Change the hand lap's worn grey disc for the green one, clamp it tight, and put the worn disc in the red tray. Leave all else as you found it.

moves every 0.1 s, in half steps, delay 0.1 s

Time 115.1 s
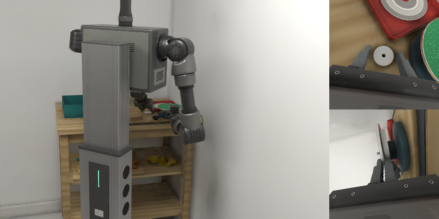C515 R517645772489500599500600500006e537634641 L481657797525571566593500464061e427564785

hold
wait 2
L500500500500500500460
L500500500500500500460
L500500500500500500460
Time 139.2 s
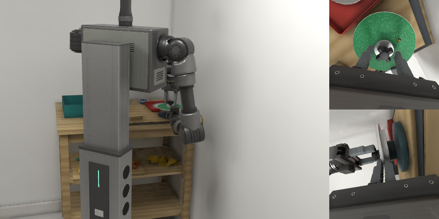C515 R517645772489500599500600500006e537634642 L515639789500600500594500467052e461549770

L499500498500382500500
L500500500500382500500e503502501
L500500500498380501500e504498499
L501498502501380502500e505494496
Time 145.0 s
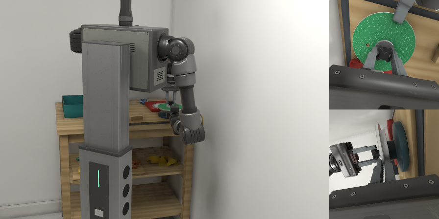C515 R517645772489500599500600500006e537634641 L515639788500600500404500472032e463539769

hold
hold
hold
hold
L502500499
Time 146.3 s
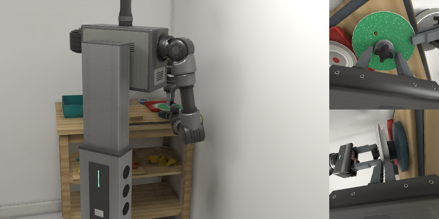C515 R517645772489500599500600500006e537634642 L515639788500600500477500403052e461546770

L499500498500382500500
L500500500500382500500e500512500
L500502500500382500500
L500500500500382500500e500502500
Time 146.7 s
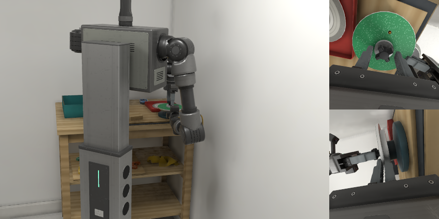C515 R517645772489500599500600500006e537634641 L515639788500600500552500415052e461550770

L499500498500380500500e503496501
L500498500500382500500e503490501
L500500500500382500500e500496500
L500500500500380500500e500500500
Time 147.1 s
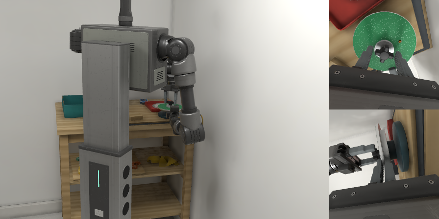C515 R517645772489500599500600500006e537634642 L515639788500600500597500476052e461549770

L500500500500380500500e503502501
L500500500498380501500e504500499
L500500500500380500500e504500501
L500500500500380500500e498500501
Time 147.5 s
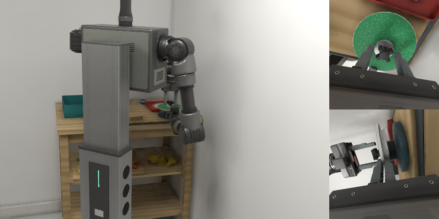C515 R517645772489500599500600500006e537634641 L515639788500600500585500552052e461549770

L500500500500382500500e498502501
L498500501500380500500e501500502
L498500501500380500500e499500503
L500500500500380500500e503502501
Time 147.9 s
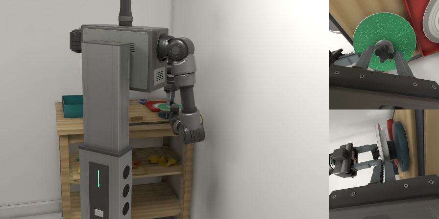C515 R517645772489500599500600500006e537634642 L515639788500600500523500597052e460549770

L500500500498382501500e501502497
L500500500498380501500e501500497
L500500500500380500500e503496501
L500500500500382500500
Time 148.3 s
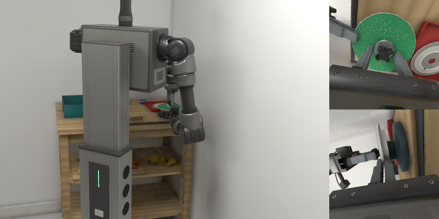C515 R517645772489500599500600500006e537634642 L515639788500600500448500585052e461549770

L500500500500404500500
L498500501500444500500
hold
hold
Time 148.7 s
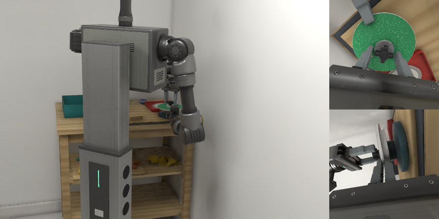C515 R517645772489500599500600500006e537634641 L515639788500600500412500547052e460551770

hold
L500500500500500500460
L500500500500500500460
L500500500500500500460
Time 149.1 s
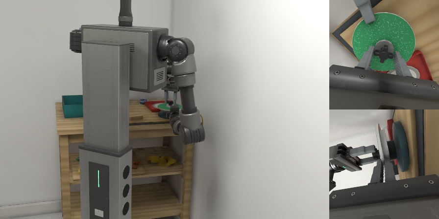C515 R517645772489500599500600500006e537634642 L515639788500600500412500547041e460551770

L500500500500500500490
L500500500500524500490
L500500500500566500490e502480499
L500500500500602500500
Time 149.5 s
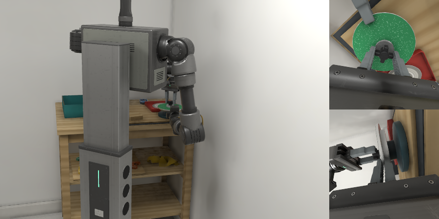C515 R517645772489500599500600500006e537634642 L515639788500600500421500561041e460550770

L500500500500616500500
L500500500500620500500
L500500500500620500500
L500500500500620500500
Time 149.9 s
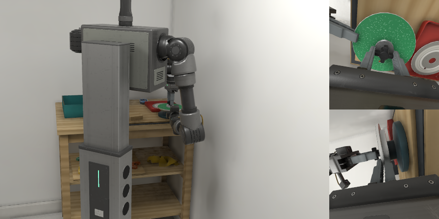C515 R517645772489500599500600500006e537634642 L515639788500600500486500599041e461545770

L500500500500618500500
L500500500500618500500e502496499
L500500500500618500500
L499500498500620500500e498504501
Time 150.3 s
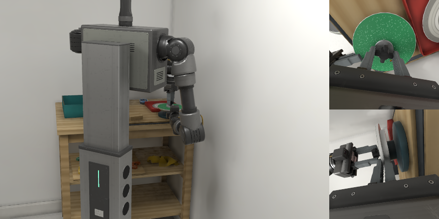C515 R517645772489500599500600500006e537634641 L515639789500600500560500580041e462543769

L499500498500620500500e497502499
L499500498500618500500e498504501
L499500498500618500500e497502499
L499500498500618500500
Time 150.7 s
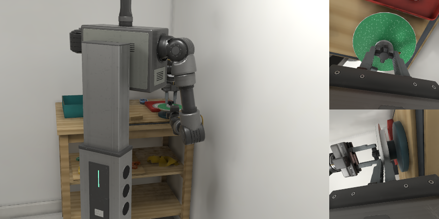C515 R517645772489500599500600500006e537634641 L515639789500600500599500514041e462543769

L499500498500620500500e500498500
L499502498500620500500e500500500
L497502499500620500500e497504503
L497502499500620500500e499504504
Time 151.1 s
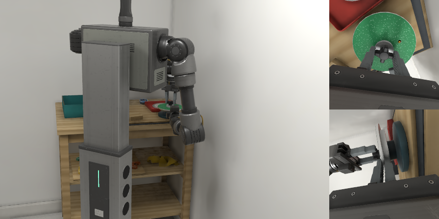C515 R517645772489500599500600500006e537634641 L515639789500600500580500440041e462543769

L497502499500620500500e497504503
L497502499500618500500e496500501
L497502499500620500500e496500501
L497502499498620501500e499500498
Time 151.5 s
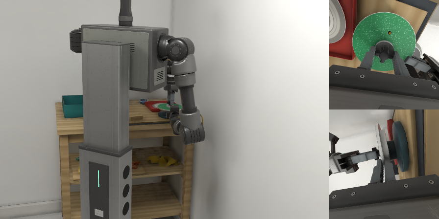C515 R517645772489500599500600500006e537634642 L515639788500600501514501401041e462543769

L497502499498618501500e499500498
L497502499500620500500e497502503
L498502501500620500500e496502501
L498502501500618500500
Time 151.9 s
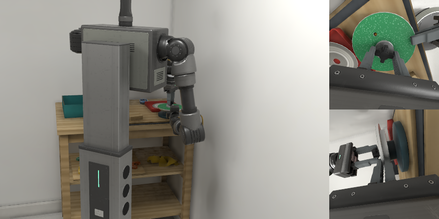C515 R517645772489500599500600500006e537634641 L515640788500600501439501420041e462543769

L498502501500618500500
L498502501500596500500
L498502501500554500500
hold
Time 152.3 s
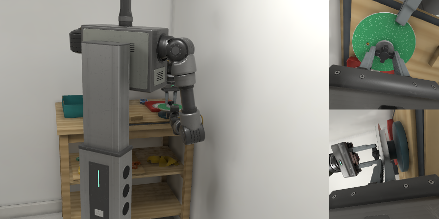C515 R517645772489500599500600500006e537634642 L515640788500600500405500470041e462539769

L498502501500502500500
hold
L498502501500500500511
hold
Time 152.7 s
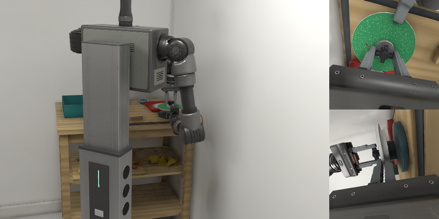C515 R517645772489500599500600500006e537634642 L515640788500600500404500471041e463539769

hold
hold
L502498499500492500500
L502498499500456500500
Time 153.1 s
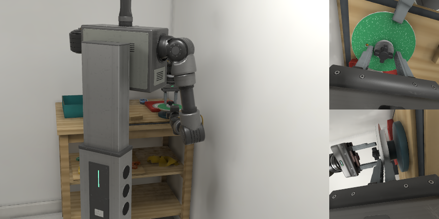C515 R517645772489500599500600500006e537634642 L515640788500600500405500470052e462539769

L500500500500414500500
L498500501500388500500
L498500501500380500500
L500500500500382500500
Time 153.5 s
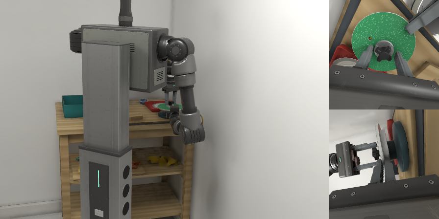C515 R517645772489500599500600500006e537634641 L515640788500600500441500419052e461543770

L500500500500382500500
L500500500500380500500
L500500500500380500500
L500502500498382501500
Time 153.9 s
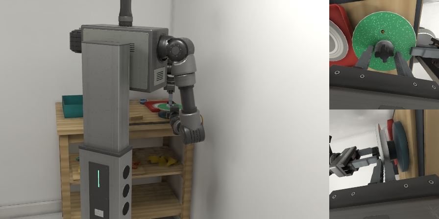C515 R517645772489500599500600500006e537634642 L515640788500600500516500401052e460549770

L500500500500382500500e502508499
L500500500500380500500e503498501
L500498500501382502500e503492497
L500500500500380500500e504496501
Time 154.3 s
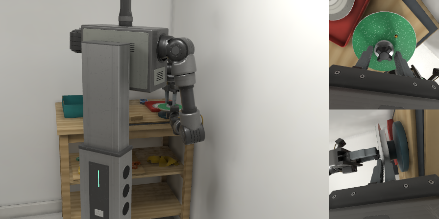C515 R517645772489500599500600500006e537634642 L515640788500600500581500441052e461549770

L500500500500380500500
L500500500500382500500e498502501
L500500500500382500500e497498499
L500500500500382500500e503494501
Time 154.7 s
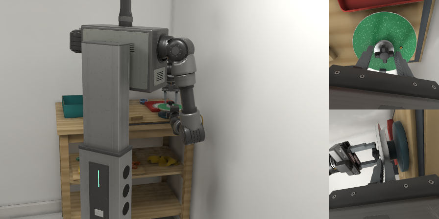C515 R517645772489500599500600500006e537634641 L515640789500600500599500515052e461549770

L500500500500380500500
L498500501500380500500e499502503
L500500500498380501500e499498498
L500500500500380500500e503494501
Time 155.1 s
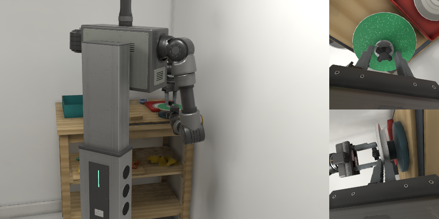C515 R517645772489500599500600500006e537634641 L515640788500600500559500581052e460550770

L500500500500380500500
L500500500500380500500e501502502
L500500500498380501500e501498497
L500500500500382500500e500492500
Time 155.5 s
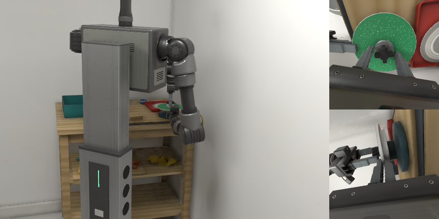C515 R517645772489500599500600500006e537634641 L515640789500600500485500599052e461550770

L499500498500380500500e501496502
L500500500500380500500
L500500500500388500500
L500500500500424500500
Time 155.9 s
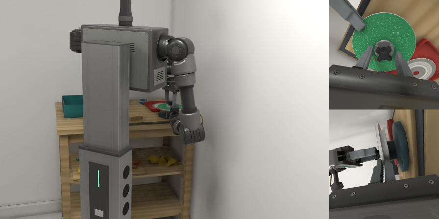C515 R517645772489500599500600500006e537634642 L515640788500600500420500560052e460551770

hold
hold
hold
L500500500500500500460
L500500500500500500460
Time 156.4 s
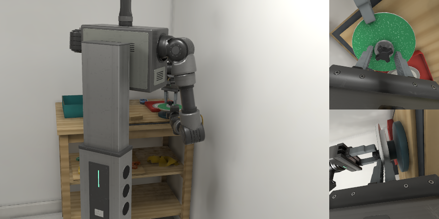C515 R517645772489500599500600500006e537634642 L515640788500600500412500547052e460552770

L500500500500500500460
L500500500500502500460
L498500501500500500490
L500500500500500500490
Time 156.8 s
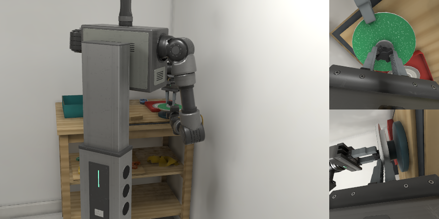C515 R517645772489500599500600500006e537634642 L515640788500600500412500547032e460552770

L500500500500506500490
L500500500500544500500e503484501
L500500500500586500500
L500500500500614500500
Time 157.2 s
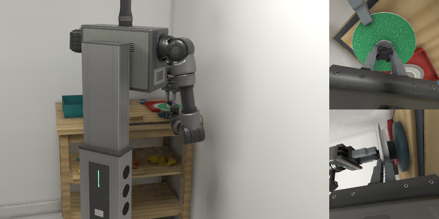C515 R517645772489500599500600500006e537634642 L515640788500600500427500568032e461549770

L500500500500620500500
L500500500500620500500
L500500500500620500500
L498500501500620500500
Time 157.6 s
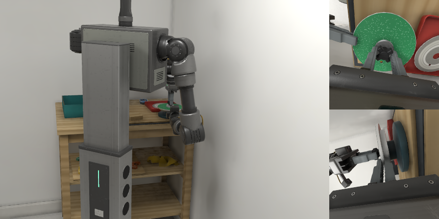C515 R517645772489500599500600500006e537634642 L515640788500600500496500600032e461545770

L498500501500620500500e502484499
L498500501500620500500e500494500
L498500501500620500500
L498500501500620500500e500502500
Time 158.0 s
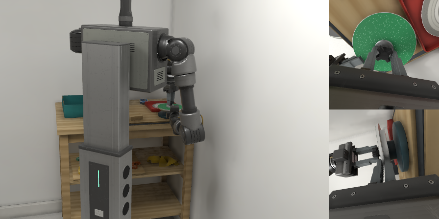C515 R517645772489500599500600500006e537634642 L515640788500600500569500573032e462543769

L500500500500620500500
L498500501500620500500e498502501
L500500500500620500500e502502499
L498500501500620500500e499506503
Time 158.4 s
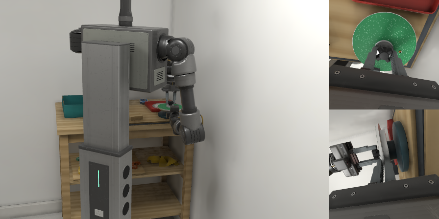C515 R517645772489500599500600500006e537634642 L515640788500600500600500502032e462543769

L498500501500620500500e498502501
L498500501500620500500e501502502
L498500501500620500500e500498500
L498500501500622500500e500498500
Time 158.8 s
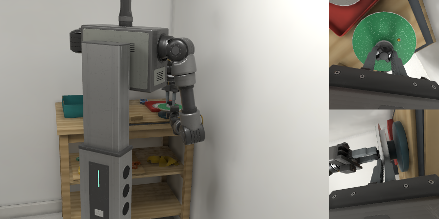C515 R517645772489500599500600500006e537634642 L515640788500600500572500431032e462543769

L498500501500622500500e500496500
L500500500500622500500e497504499
L500502500500622500500
L498502501500622500500e498502501
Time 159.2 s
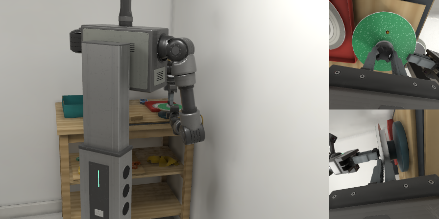C515 R517645772489500599500600500006e537634642 L515640788500600500503500400032e462543769

L498502501500616500500
L498502501500580500500
L498502501500542500500
hold
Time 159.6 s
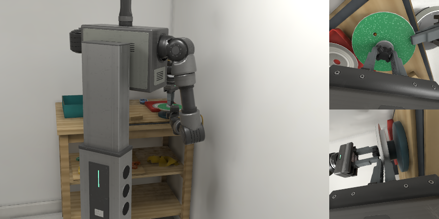C515 R517645772489500599500600500006e537634642 L515640788500600500453500412032e462542769

hold
hold
L498500501500520500500e497508503
L498500501500530500500
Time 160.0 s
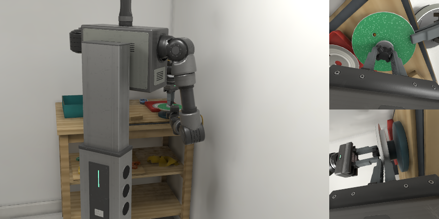C515 R517645772489500599500600500006e537634642 L515640788500600500450500413032e462542769

L498500501500528500500
hold
hold
hold
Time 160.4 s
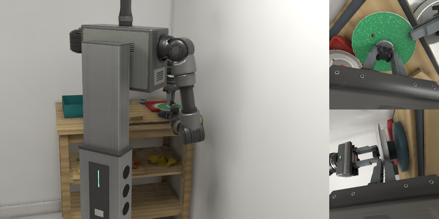C515 R517645772489500599500600500006e537634642 L515640788500600500442500418032e462543769

R500500500500500500524 L498500501500508500528
hold
L500500500
hold
hold
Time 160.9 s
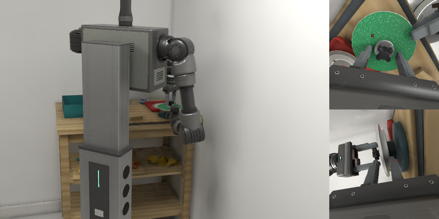C515 R517645772489500599500600500030e537634642 L515640789500600500440500420060e462543769

hold
R500500487 L499486498
R501498466 L499458498
R505494437497500499500 L496434495496482495500
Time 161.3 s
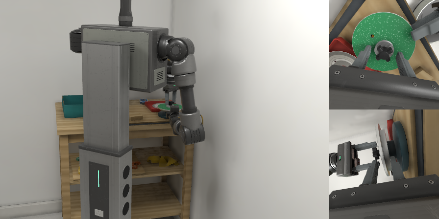C515 R517645769489500599500600500030e538634639 L515637789500600500440500420060e461540770

R508486415493500498500 L492422488492456488500
R509478406487500498500 L486426484489430480500
R508470409485500499500 L484436484491418473500
R506470422485500499500 L482446485492414471500
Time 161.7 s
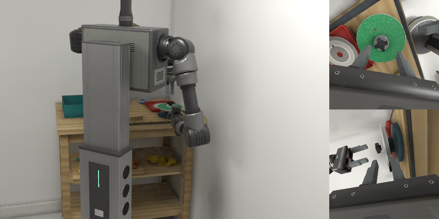C515 R519641753489507599501600493030e542630623 L513623786512599498474501404060e447533779

R505476437487500498500 L483450487496412470500
R504484461491500499500 L484450489501412470500
R502492480 L484452489505412471500
R503498495 L485454492508418474500
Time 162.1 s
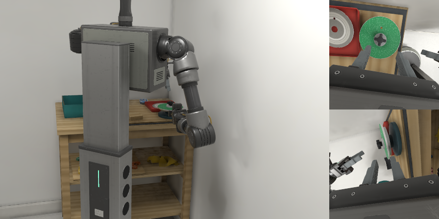C515 R520638744489514598502599486030e545627615 L509614784530595511531501405060e431534787

L485460494508430480500
L491472497506452485500e503478497
L495488497504476492500
hold
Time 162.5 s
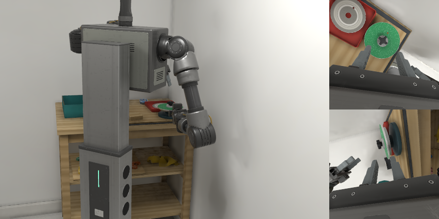C515 R520638744489514598502599486030e545627615 L507608783534590526562500421060e430531787

hold
hold
hold
hold
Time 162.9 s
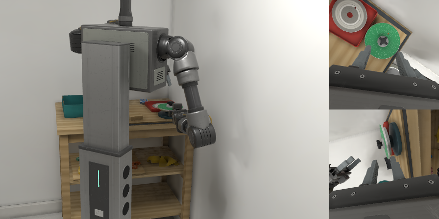C515 R520638744489514598502599486030e545627615 L507608783534590526562500421060e430531787

hold
hold
hold
hold
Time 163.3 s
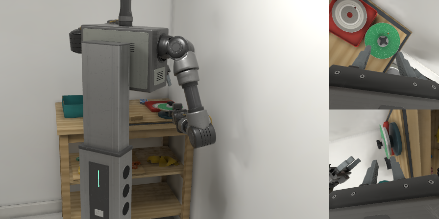C515 R520638744489514598502599486030e545627615 L507608783533590526562500421060e430531787

hold
hold
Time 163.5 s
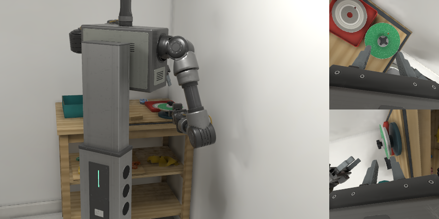C515 R520638744489514598502599486030e545627615 L507608783533591526562500421060e430531787

hold
hold
hold
hold
hold
L500498500
done
